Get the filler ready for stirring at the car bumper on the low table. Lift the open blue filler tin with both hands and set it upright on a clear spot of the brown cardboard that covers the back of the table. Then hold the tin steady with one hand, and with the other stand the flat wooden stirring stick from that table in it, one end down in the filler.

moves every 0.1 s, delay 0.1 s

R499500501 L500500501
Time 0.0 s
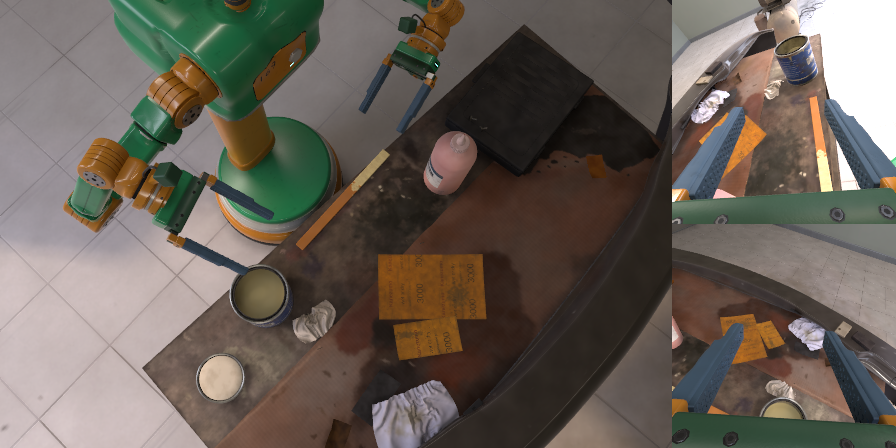C575 R467703297582543463462493408080e396722319 L517747368451534420425529559080e520750452

R499502501 L499503501
R500509501e500509500 L499509501e500509500
R500517501e500518500 L499517501e500518500
R500523501e500524500 L500524501e499522500
R499525501e500526501 L500525501e498522500
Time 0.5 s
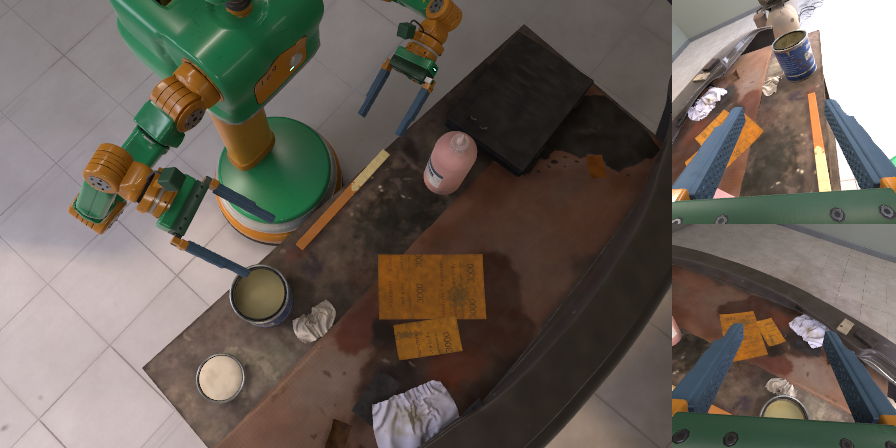C575 R467709297582543463462493408080e396727319 L517753368451534420425529559080e519754452

R499523502e500523501 L500523501e499522500
R499519501e500519500 L499519501e501520500
R500517501e500517499 L499518501e502519500
R500512501e499512498 L500512501e503517500
hold
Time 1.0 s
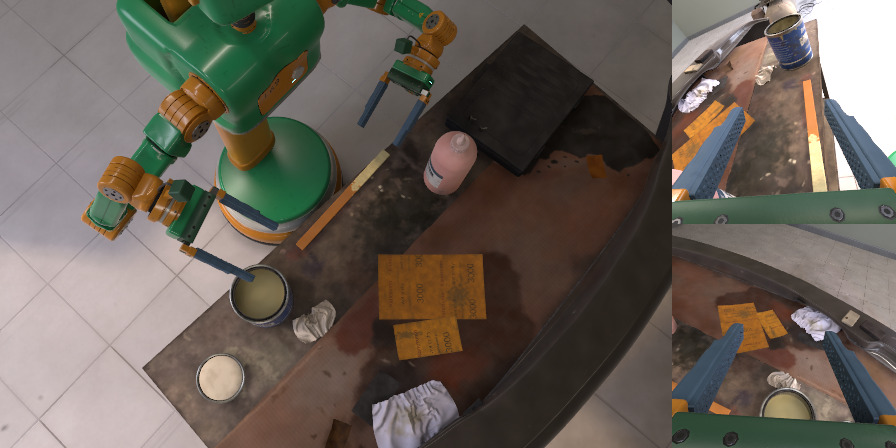C575 R467720297582543463462493408080e396739320 L517765368450534420425529559080e519765452

hold
hold
hold
hold
R497509497501502500460
R493520492501503501460
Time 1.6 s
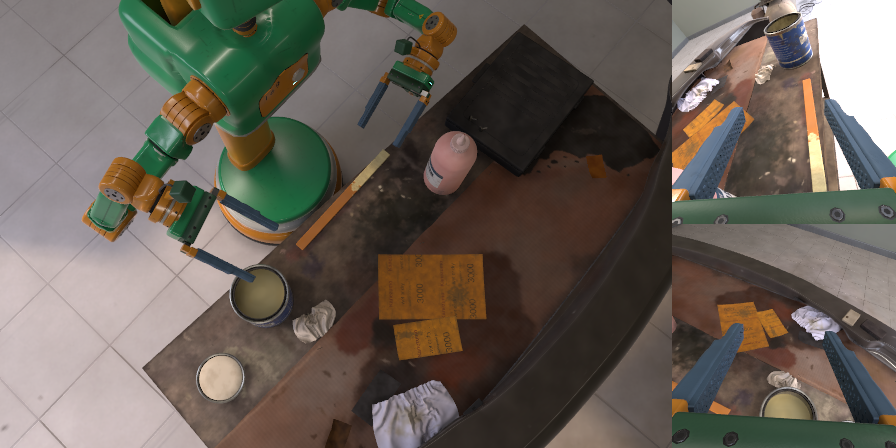C575 R467721297582543463462493408080e396741320 L517765368451534420425529559080e520767452

R489530487502504501466
R487538484503506502500
R486542482504506503500
R485544482504504504500
R484545482504503505500
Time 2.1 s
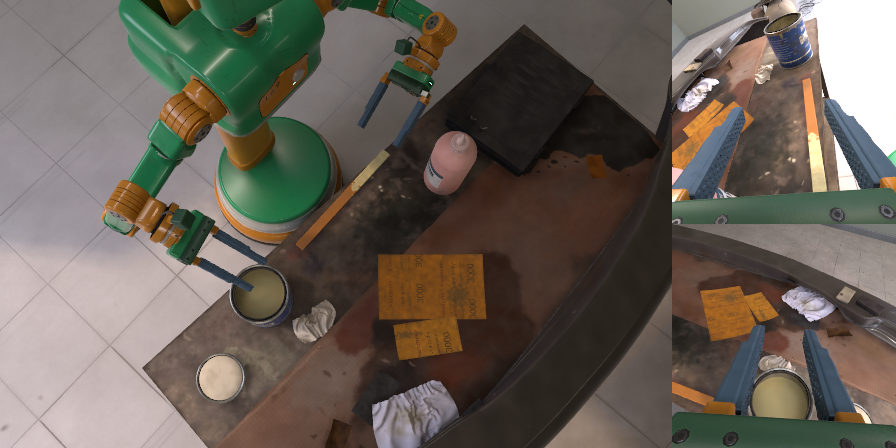C575 R462738290578547459455497411038e398756326 L517765368451534420425529559080e520767452

R484544482504503506500
R485543482504502507500
R485542483504502506500
R488533486503502505500
R491523491502502504500
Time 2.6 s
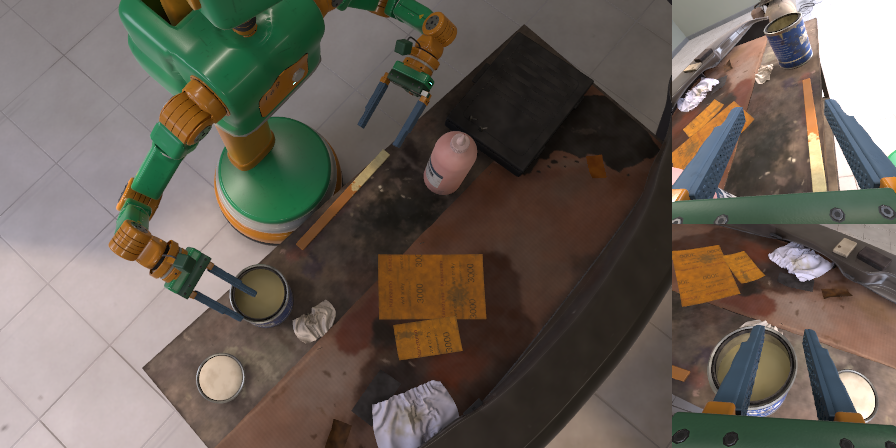C575 R454762281573556461453500412038e399765335 L517765368451534420425529559080e520767452

R495511496
R498504499
R499500500500500501500
hold
hold
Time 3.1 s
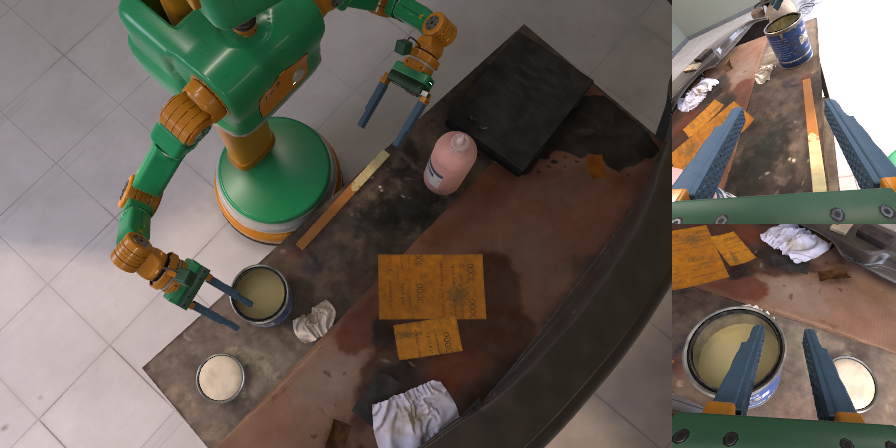C575 R452768278571560462452500412038e399766336 L517765368451534420425529559080e520767452

hold
hold
R500499502
hold
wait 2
R502507499
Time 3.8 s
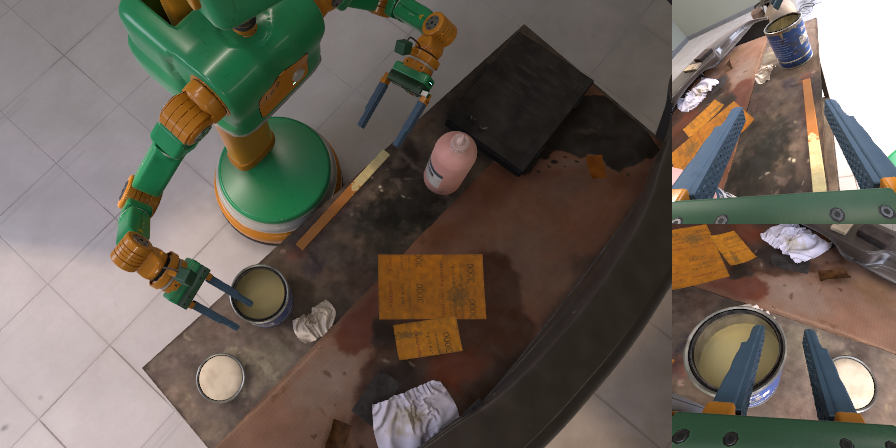C575 R452768278570560462452500412038e399766336 L517765368450534420425529559080e520767452

R504514498
R505519497
R506520497
R505519497
R504515498
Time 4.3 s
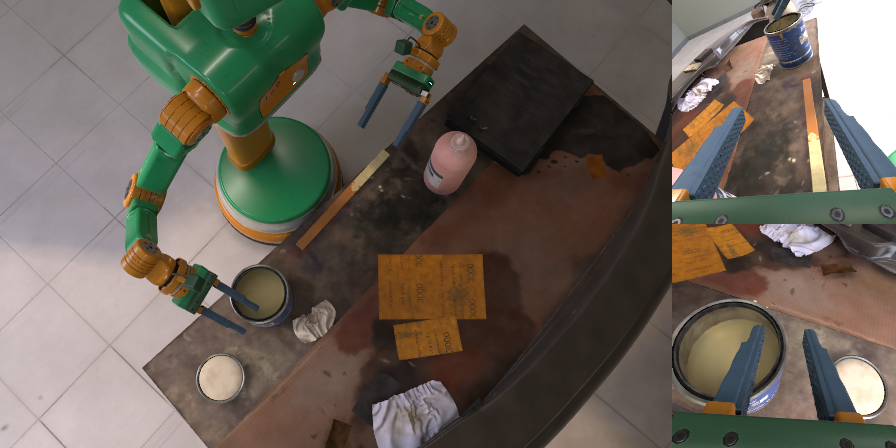C575 R454775277571560462452500412038e400769339 L517765368451534420425529559080e520767452

R502508499
hold
hold
hold
R499500501500500500462 L500500500500500500460
L500500500500500500460
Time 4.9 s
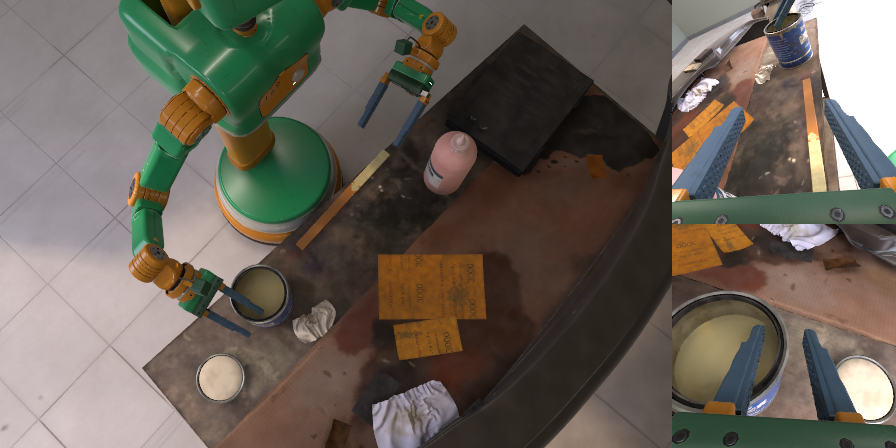C575 R456780276570560462452500412038e401770340 L517765368450534420425529559080e520767452

L499500501500500500460
L499500501500500500481
hold
hold
R505499503 L499501500503500501500
R513499508 L498501499508499503500
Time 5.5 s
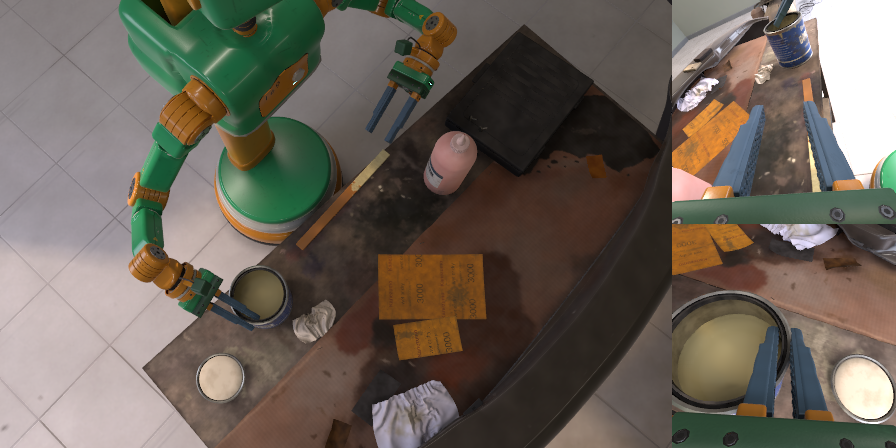C575 R455780276570560462452500412010e401770340 L517765368450534420425529559038e520767452

R521500514 L496501497516498505500
R525500518 L495502496523498507500
R527500519 L495502494527497508500
R528500518 L495499491530495507500
R528501517 L495496487530492504500e526478453
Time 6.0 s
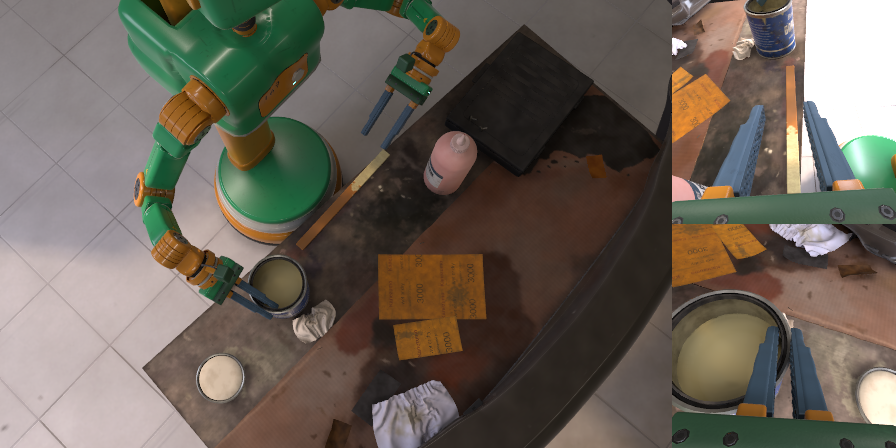C575 R466780282569561461451499413010e404772342 L515766365449554434421501562038e531760446

R528501516 L496493483529489500500e520476446
R529501516 L496492478527485496500e514471443
R529501515 L495491475524482494500e509462450
R530502514 L493492472522478494500e503455453
R530502515 L491495470519475493500e495457456
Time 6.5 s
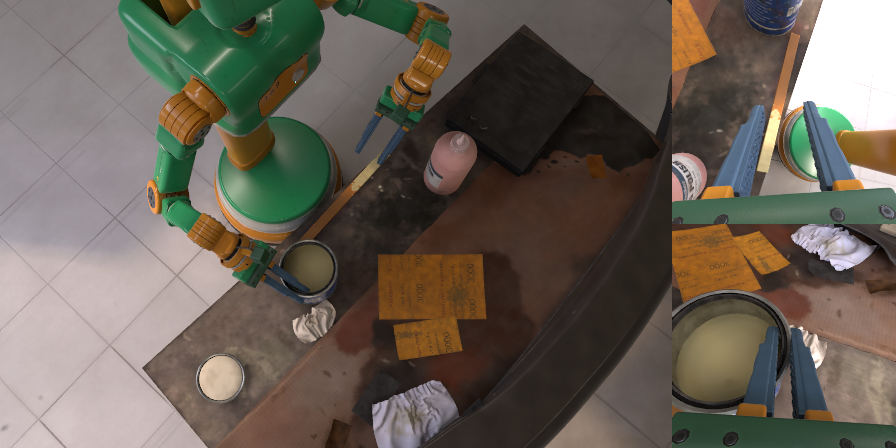C575 R481780289569561460451499413010e411775340 L512763355462584460409475534038e541744418

R527502514 L490499468514473492500e487464458
R524502512 L489502465510471492500
R517502509 L489505463506470492500
L489509462502470491500
L492510462497471489500
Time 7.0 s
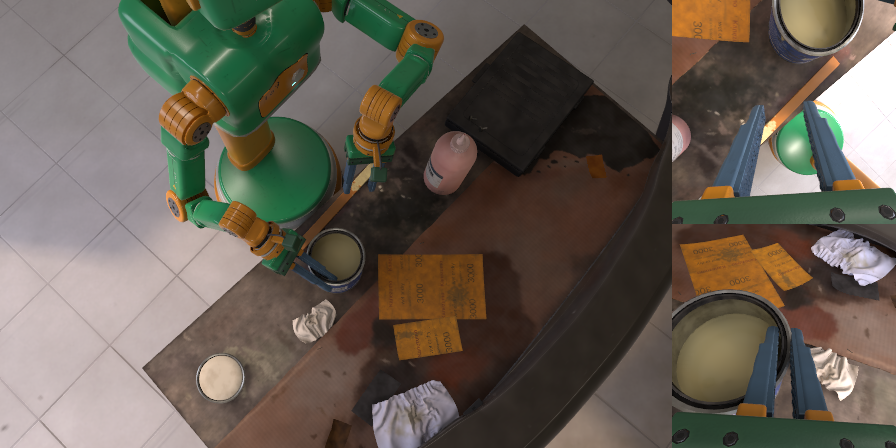C575 R494779295569560461451499413010e420777338 L507763337492596474403486479038e532726394

R501502502 L496508463493473488500
L499506468492477490500
L501504477492484492500
L501502487494491495500
L500500495497496498500
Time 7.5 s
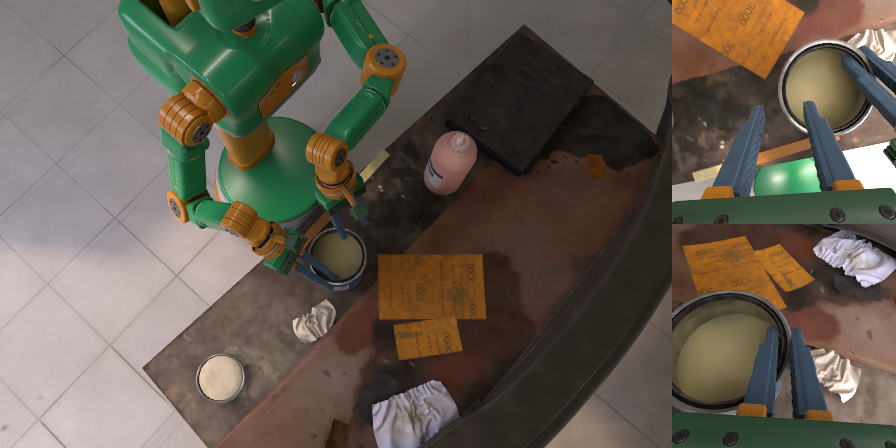C575 R494779295570560461452499413010e420777338 L506767319523593470421500439038e516723381

hold
hold
hold
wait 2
L500501502
hold
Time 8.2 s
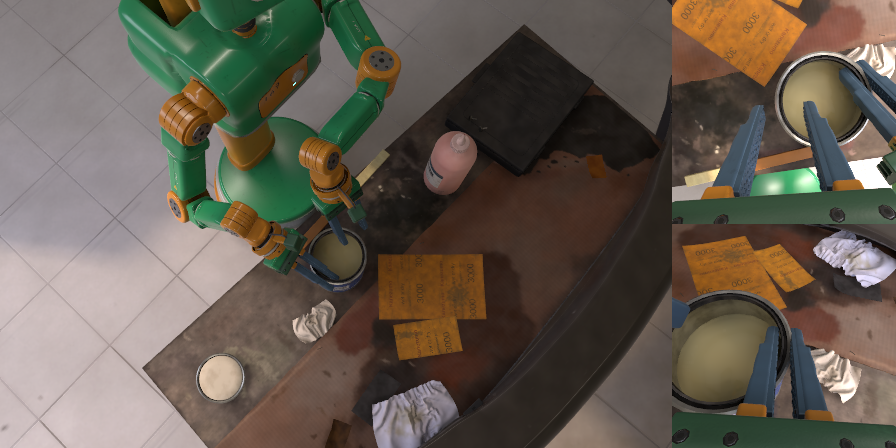C575 R494779295570560461452499413010e420777338 L506767317526591469423500437038e514723380

L500500502
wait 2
L502507500
L504515498
L505520497
L505521497
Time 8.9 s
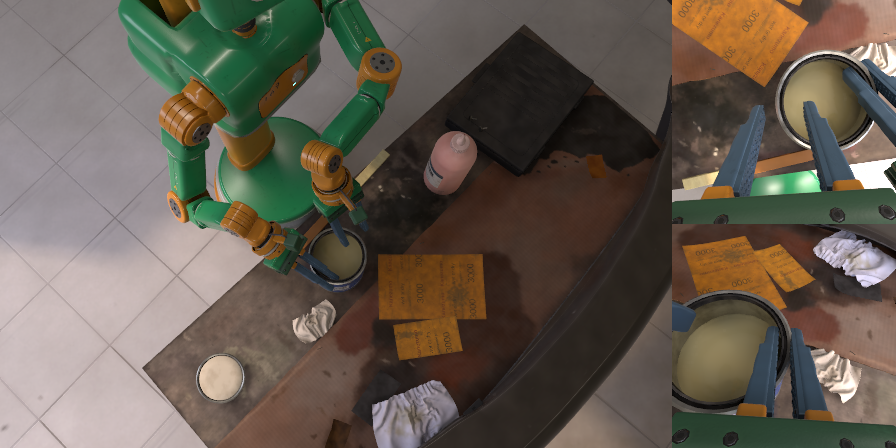C575 R494779295570560461452500413010e420777338 L507771317526591469423500437038e515724380

L505520497499500500500
L504516498
L502509500
L501503501
hold
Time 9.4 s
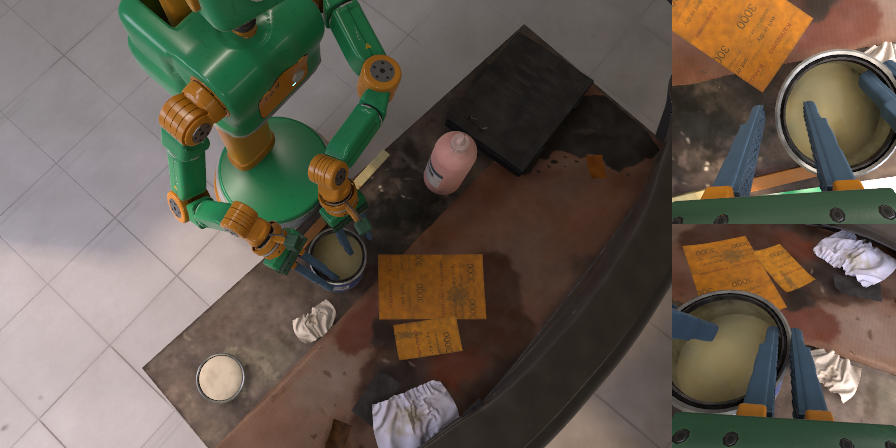C575 R494779295570560461452500412010e420777338 L509780315526591468423500437038e515729380

hold
hold
hold
L500499501500500500462
hold
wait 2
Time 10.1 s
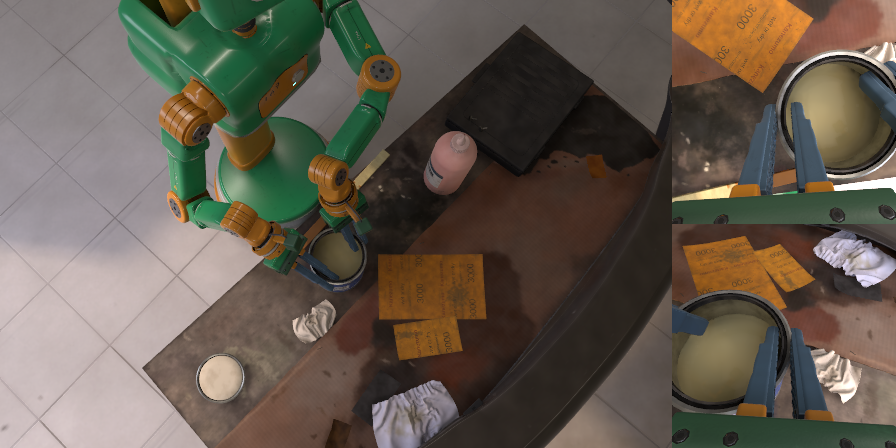C575 R494779295570560461452500412010e420777338 L509780315526591469423500436009e515729380

hold
hold
R504497503 L502495501
R509488504 L507485503
R514477507 L512474506
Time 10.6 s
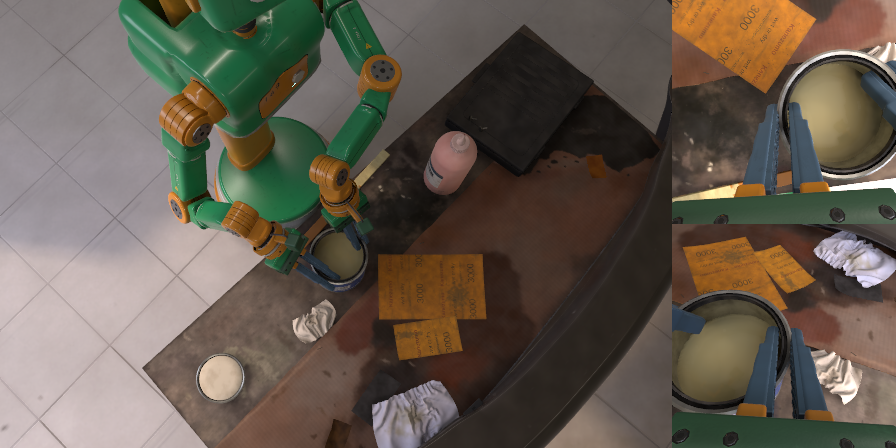C575 R496779295570560461452500413010e421777338 L510779315527591469423501437009e515729380

R518469509 L516467508498499501500
R524469511499498499500e526483474 L522468510498498501500
R531474511499496498500e521479474 L527472511499497501500
R536481512500495498500e520478477 L532478512499495500500
R539487513501494499500e523480484 L535484513498494500500
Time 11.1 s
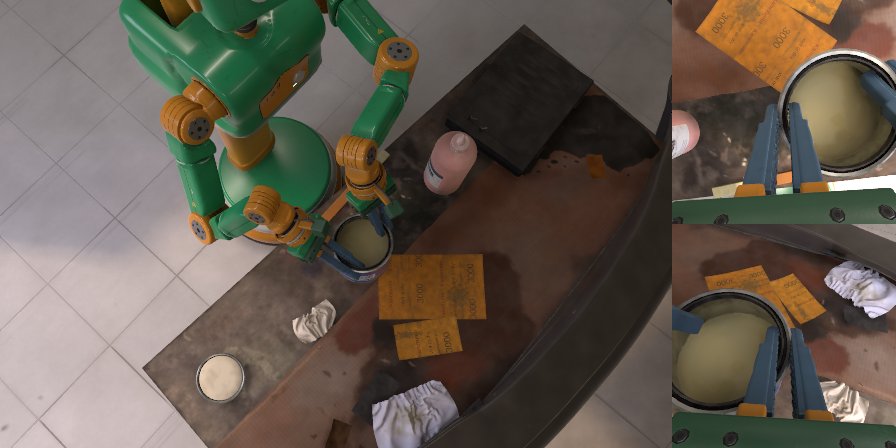C575 R509765299571560463454499411010e434770325 L523765320527592470424501434009e522722385

R542492514500492499500e527486493 L537489515498493501500
R543495514500491499500 L537493516499492500500
R543496514500492499500 L538494516499492500500
R543496514500493498500 L538493516498492500500
R543497515500493498500 L538494516498492500500
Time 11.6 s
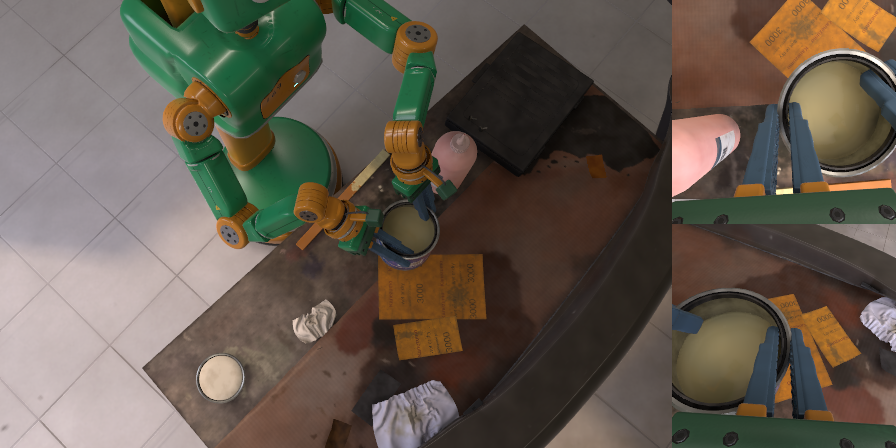C575 R533762305575561473466499406010e449762322 L544762328530592474434501425009e530721392

R543498515500494499500 L539495516499493500500
R543499515500495499500e527481507 L539496516499495500500
R542500516500496499500e525478506 L540497516498496499500
R540502517e524475507 L540499516
R539503517e525474512 L540501516
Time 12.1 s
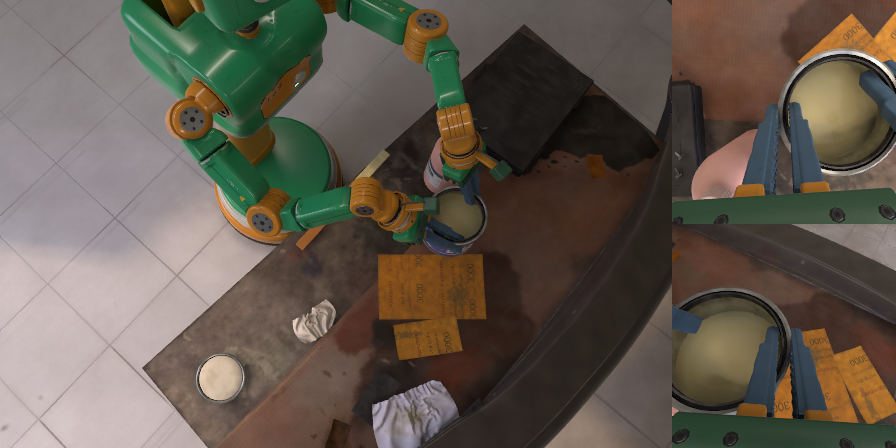C575 R557763313577561480475499403010e464752326 L566762336532592477441501419009e534720398

R536506516501500498500e524475516 L537504515498500499500
R532510515501501498500e524476521 L534508514498501499500
R522515511e519484521 L524514510
R510522506500501499500e511493515 L512520506
R501524503e505500509 L504522503
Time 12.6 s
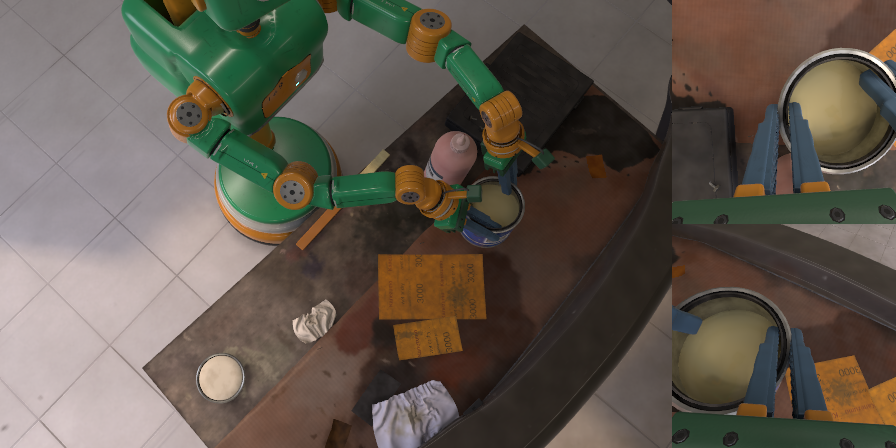C575 R576770320577560479474499403010e477740335 L584770343532592476440500420009e536722399

R497520501e503502506 L498518502
R495515501 L497512502
R495511501 L496508502
R495509501 L497506502
R497509500
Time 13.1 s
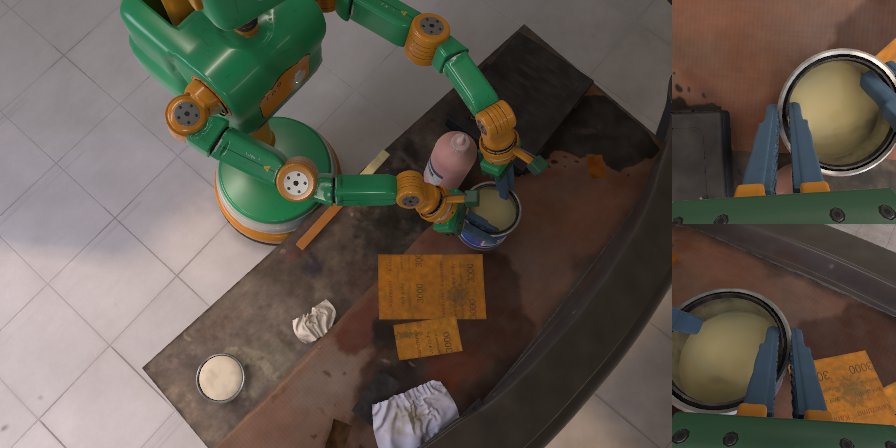C575 R576777320577560478474499404010e478741337 L585778343534591476440501420009e537728400

R498507499501500500500
hold
R497505499
hold
hold
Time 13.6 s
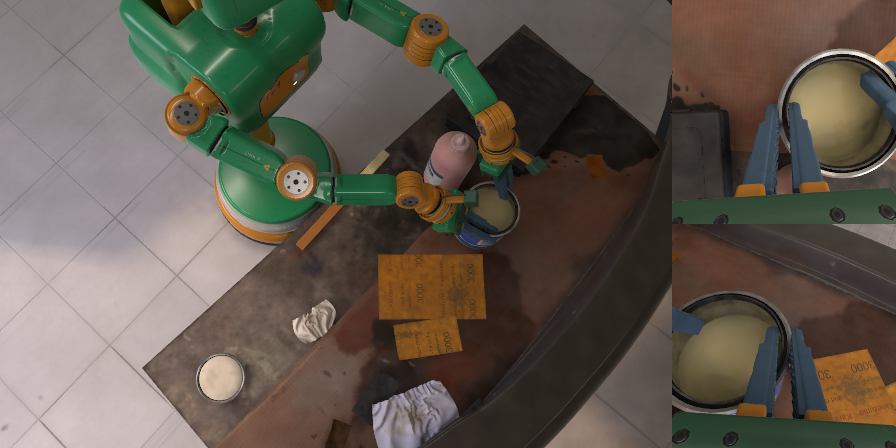C575 R576778321577560479474499403010e478741338 L585779343533591476440501420009e536728400

hold
R498500500500500500500
hold
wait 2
R498500500500500500534
hold
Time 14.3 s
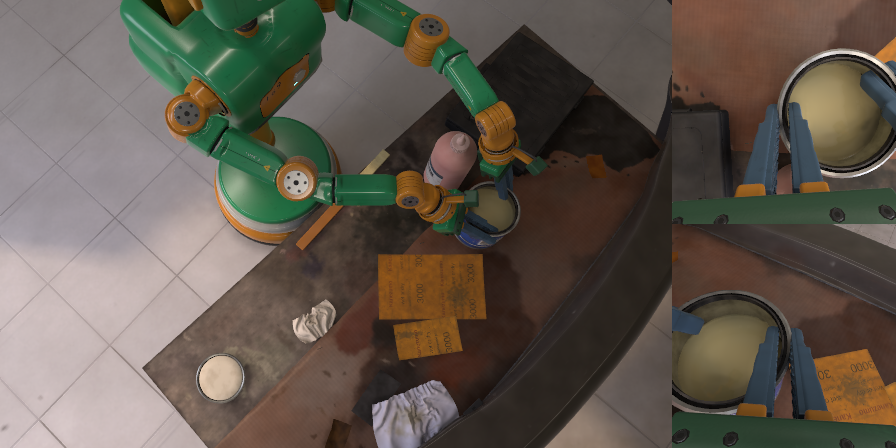C575 R576778321577560479474499403010e478741338 L585779343533591476440501420009e536728400

hold
hold
R497497501
R494489502501500500500
R489481503502501500500
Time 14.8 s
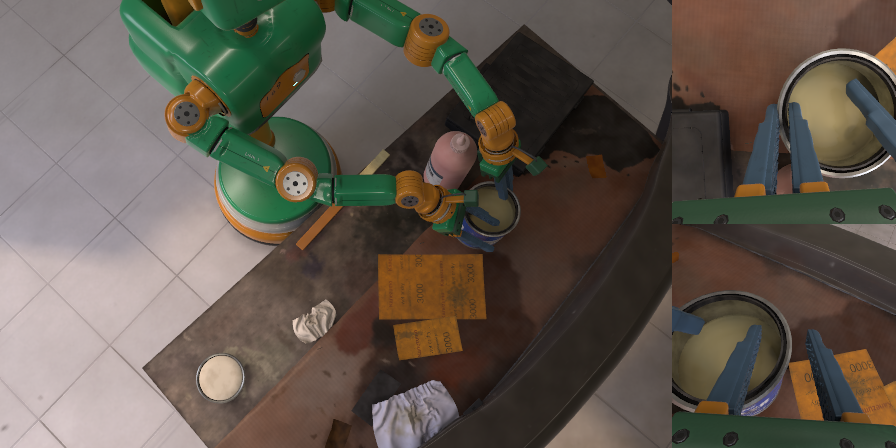C575 R575777321577560479474499403044e478741337 L585779343533591476440501420009e536728400

R483473503503503500500
R478475502506507502500
R472491500513513504500
R467506498517517505500
R466514497519519506500
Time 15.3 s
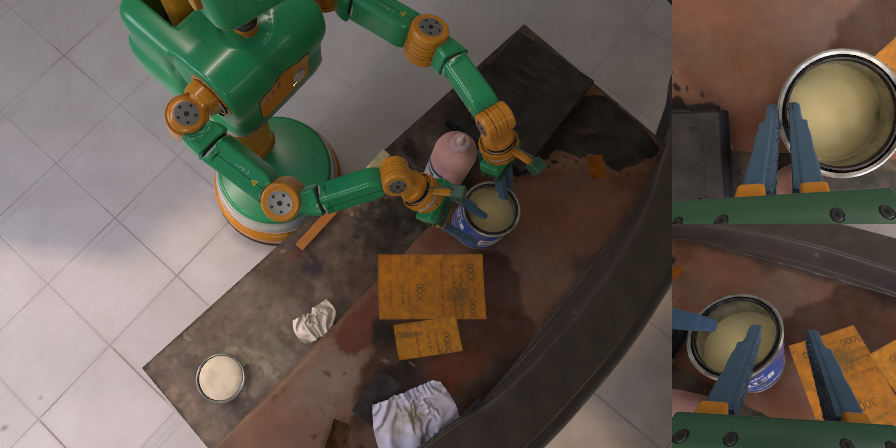C575 R562768321571566476457514411044e471742327 L585779343533591476440501420009e536728400

R466517497520520507500
R467517498519521507500
R466517499519521507500
R466517499520520507500
R466517499520520507500
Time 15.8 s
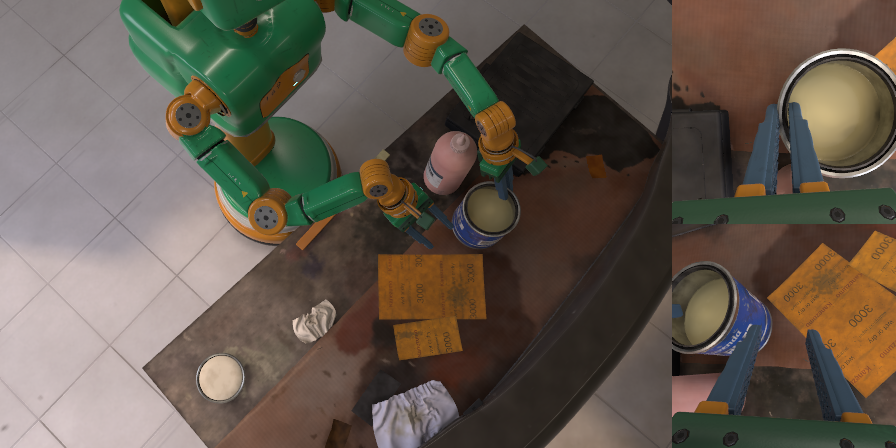C575 R546776319556580478429533438044e466746324 L585779343533591476440501420009e536728400

R466516500520521507500
R465515501519521507500
R464514502519521507500
R464513503520520507500e484508493
R463512505520520507500e482506492
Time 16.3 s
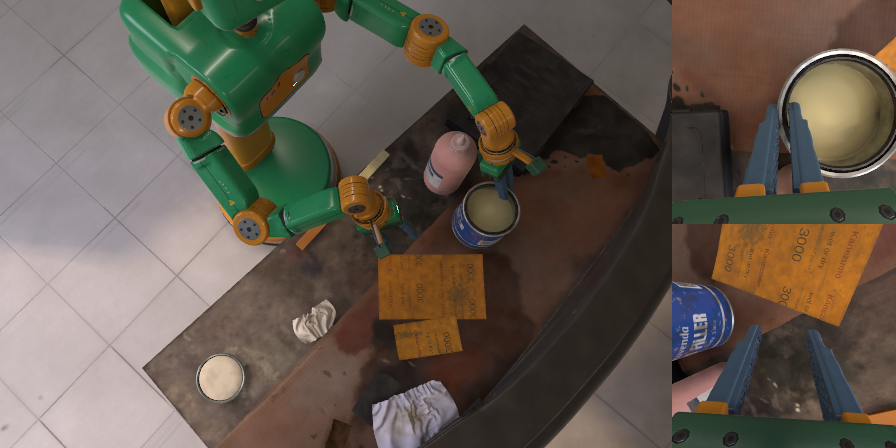C575 R528783319541591491410539483044e459752321 L585779343533591476440501420009e536728400

R461511507520521507500e478503489
R461508509520521507500e474499487
R459506510520520508500e471496486
R458504513520520508500e468498489
R456503515520521508500e463497490
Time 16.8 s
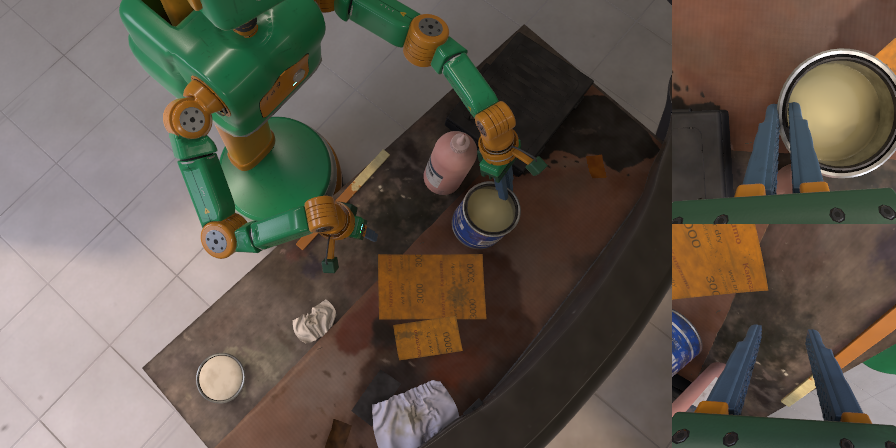C575 R507787323531594510409527530044e444754314 L585779343533591476440501420009e536728400

R455502517520521508500e460498494
R459506517519519507500e461500499
R467515516516515506500
R477523513511510505500
R489525509506506503500
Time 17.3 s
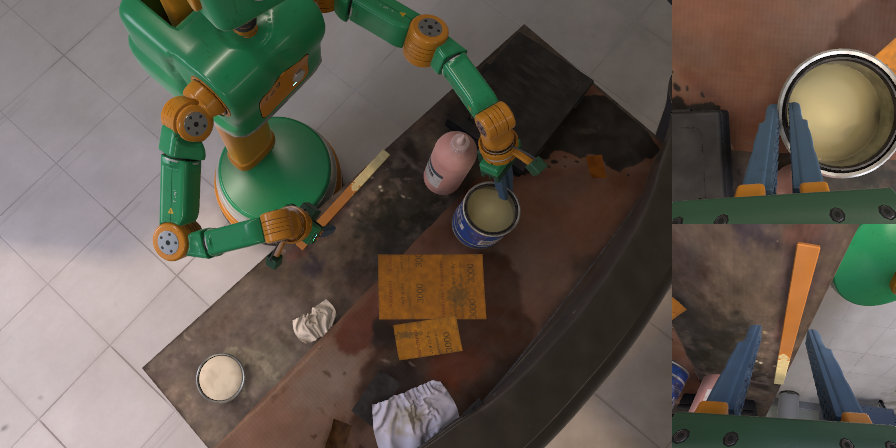C575 R487792331529591529423504564044e423753312 L585779343533591476440501420009e536728400

R497521505
R500511502
hold
R499500500
hold
R500501500
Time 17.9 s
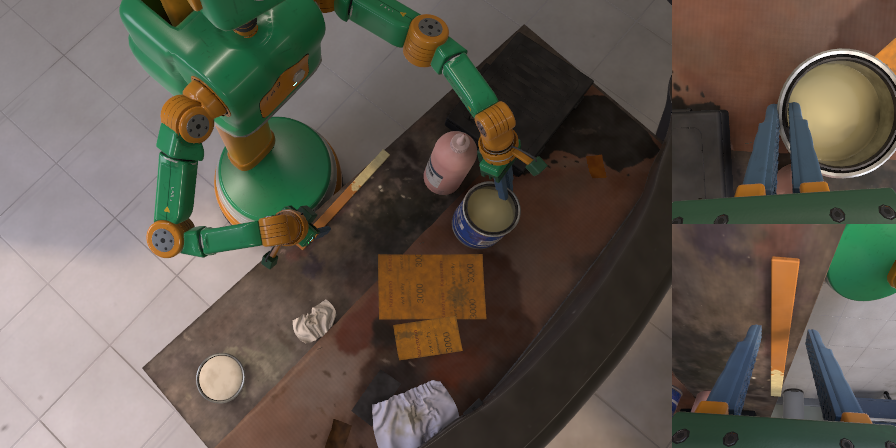C575 R486799333528591531425500567044e419756315 L585779343533591476440501420009e536728400

R500503500500499500500
R500504500
R500504500500499500500
R500505500
R500505500
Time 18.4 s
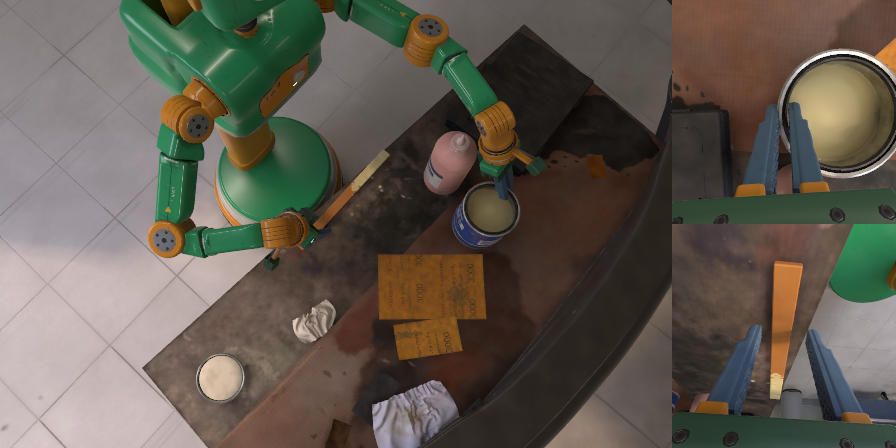C575 R486801333528591532424500565044e419756315 L585779343533591476440501420009e536728400

R500505501
R499506501
R499506500
R499505500
R500500501 L499498501500500500500
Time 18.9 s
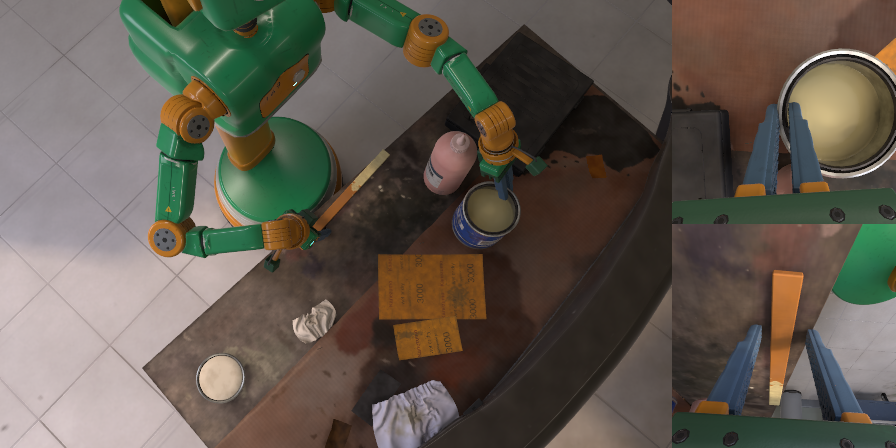C575 R486804333528590532424500565044e419757315 L585779343533591476440501420009e536728400

hold
hold
R499500501
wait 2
R499500501500500500460 L498498501499500500507
R499500501500500500460 L498500502
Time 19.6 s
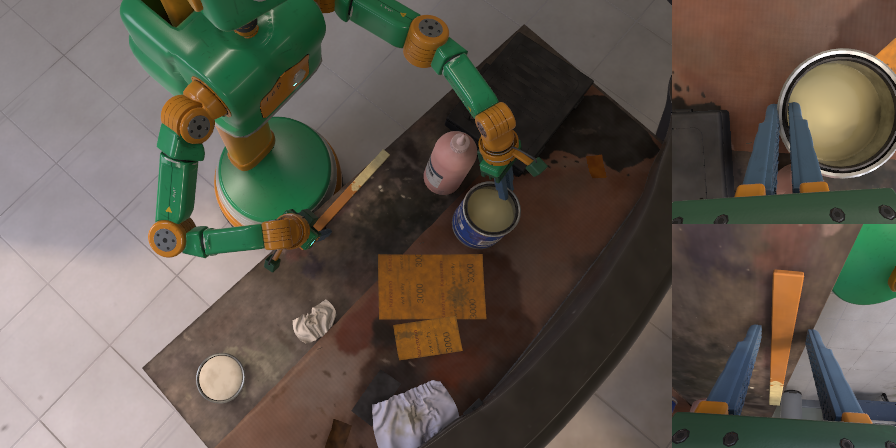C575 R486804333528591532424500566045e419757315 L585779343533591476439501420008e536728400

R499498501500500500469 L498502502
R499488500
R501475499499499499500
R505463496494494496500
R509457492489490494500
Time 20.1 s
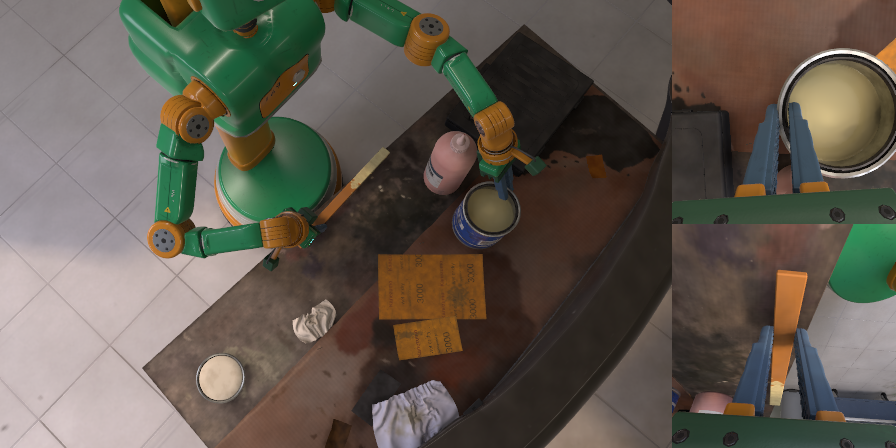C575 R486798332528591531424501565021e419756314 L585779343534591476439501420009e537729401

R512456488486486491500 L499502501
R515457485483483489500
R516460484482482488500
R517462484481482488500
R517462484481482488500e507479493
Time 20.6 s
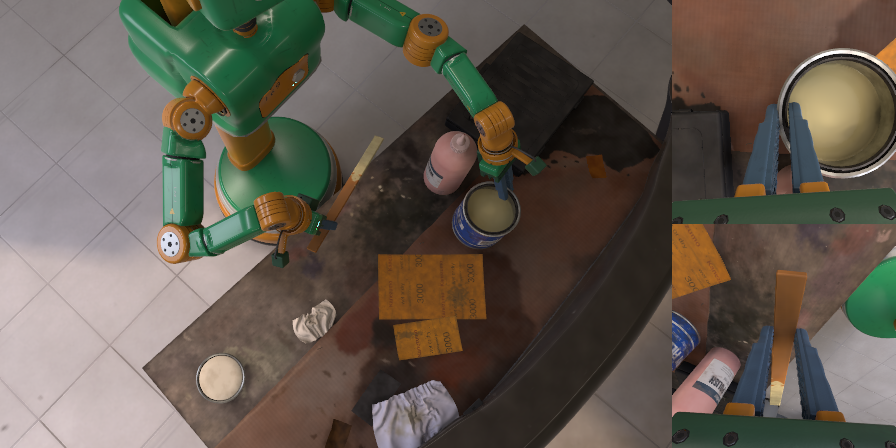C575 R492775325537592514413529539021e427747309 L585779343534591476440501420009e537729400

R517462484481482487500e504479494
R517462484481482487500e504484496
R518462485480482487500
R519461486480482487500
R519461487480482487500
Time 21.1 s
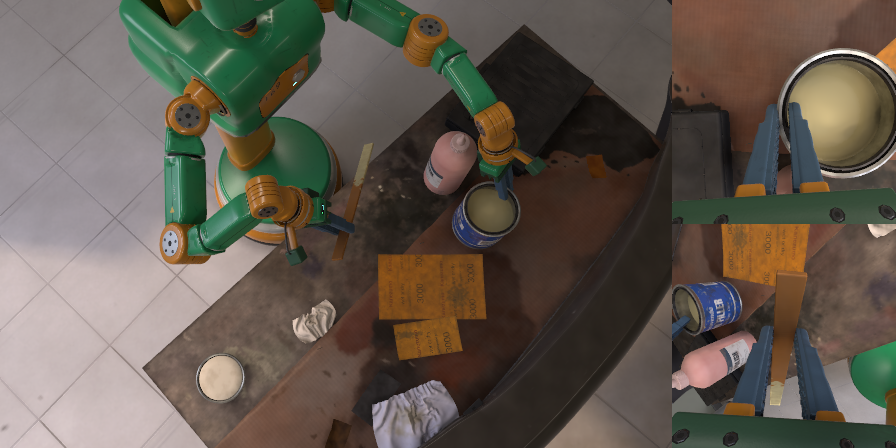C575 R501755317554584498416554494021e431738307 L585779343534591476440501420009e536729400

R520463489480482487500
R522464491481482486500
R524464493481482486500
R525466495481482486500
R528467499481481486500
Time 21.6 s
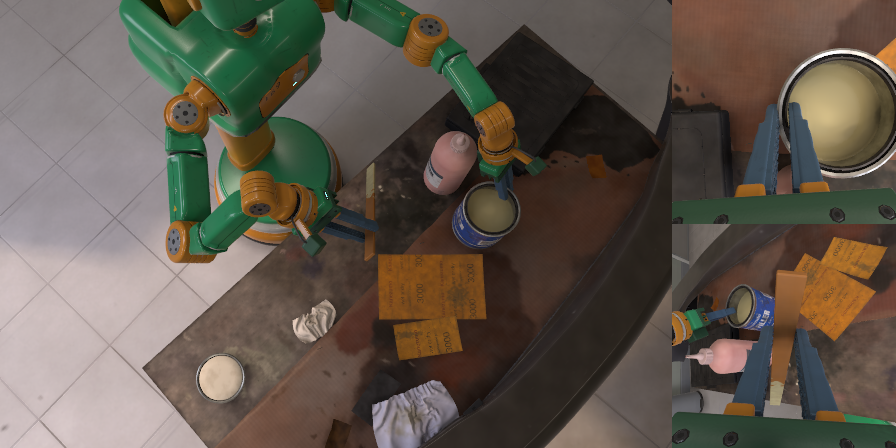C575 R512736311573568493439560449021e435733306 L585779343534591476440501420009e537729400

R530469501481481486500
R532472504481482486500
R534474508481481486500
R537477512482481486500
R541480515483481486500
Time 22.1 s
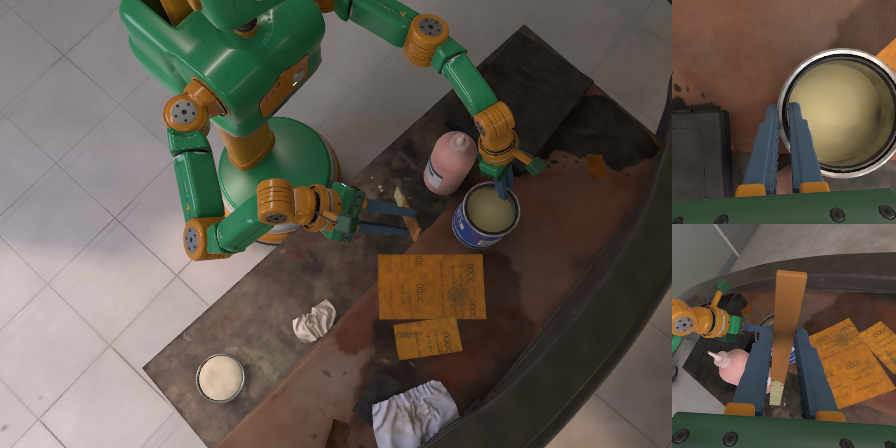C575 R529721312587549503477546414021e444731307 L585779343534591476440501420009e537729400

R543483519483481486500
R545485521483481486500
R546486522483481486500
R544487521484482487500
R536489517486485489500
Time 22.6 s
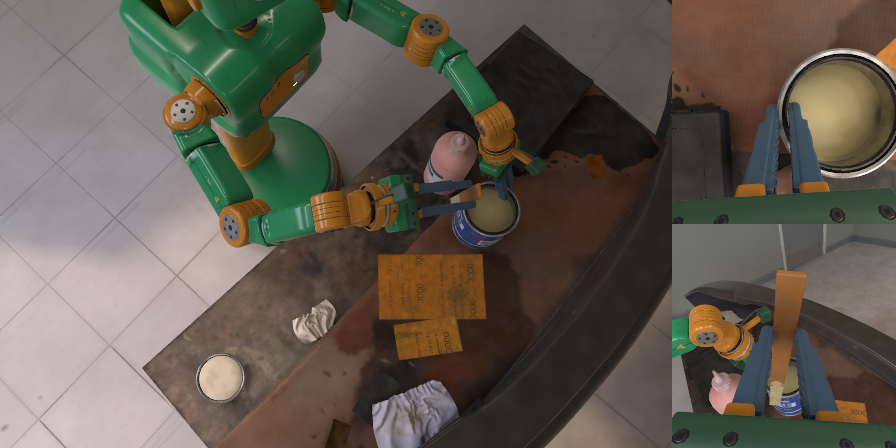C575 R552712323591532525520518404021e460728315 L585779343534591476440501420009e537729400

R526492513490490491500
R514496507494495495500
hold
hold
hold
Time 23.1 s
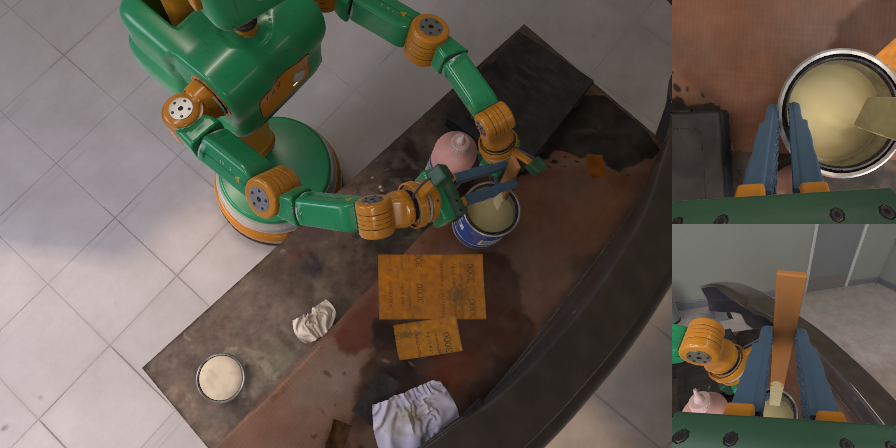C575 R564709329589526537539500408021e470719324 L585779343533591476439501420009e537729400

R499501501
hold
R498506501
R497517501500500501500 L499503501
R496527501
R495534501500499502500
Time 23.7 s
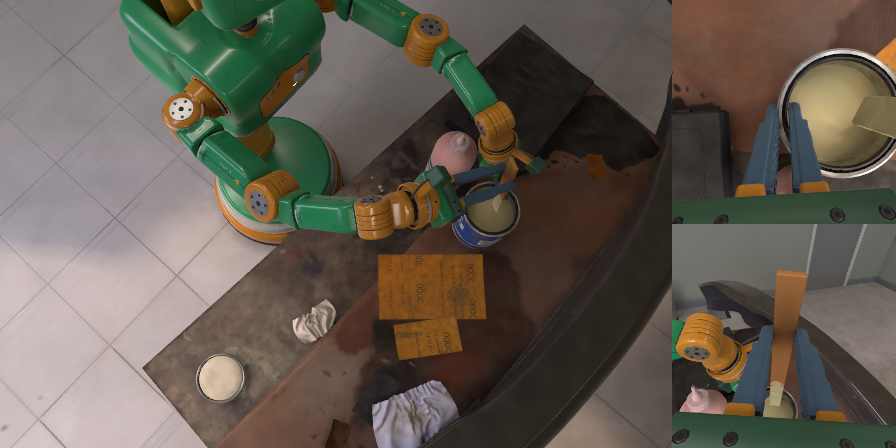C575 R564712329589526536538500407021e469723323 L585779343533591476440501420009e537729400

R495538501499499502500
R495539501499499502500
R495537501499499502500
R495537501499500503500
R495535500
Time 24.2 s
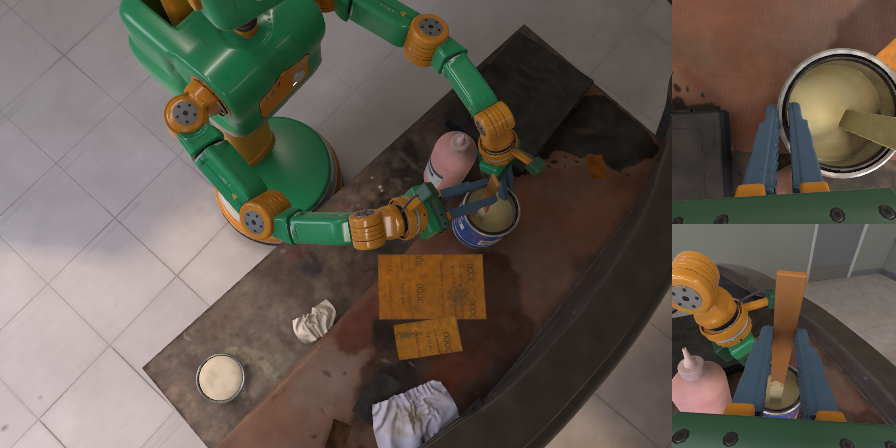C575 R562731329589528537538499408021e465738319 L585779343534591476440501420009e537729400

R496529500
R497520500500499502500
R498509501
hold
hold
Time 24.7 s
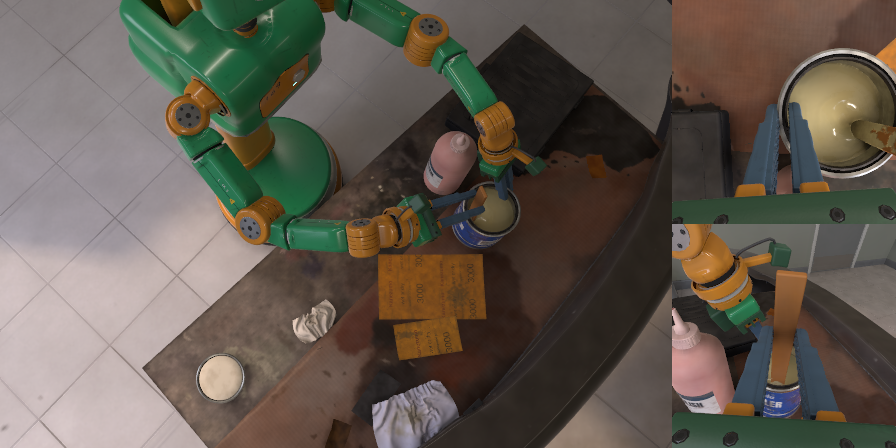C575 R560744329588531537539500408021e462745319 L585779343534591476440501420009e537729400

hold
hold
hold
R499501500
R499503500
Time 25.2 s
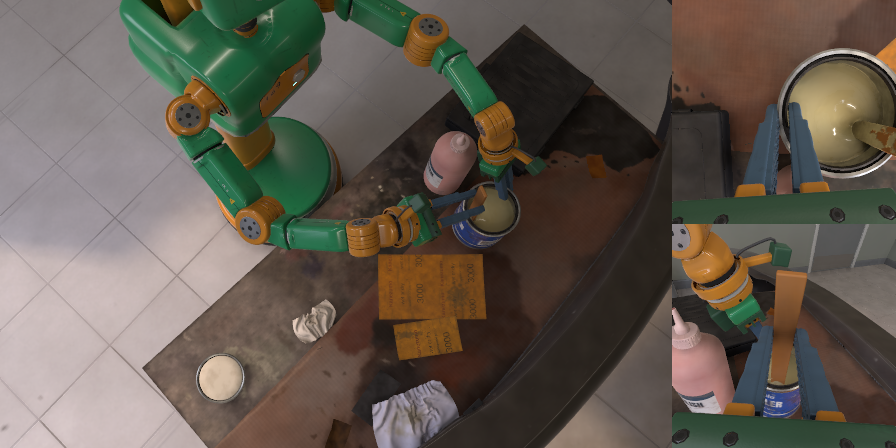C575 R560744329588531537539500408021e462745319 L585779343534591476440501420009e537729400

R499506500
R499506500
R499506500
R499507501499500501500
R500500501500500501500 L499498501500500500500
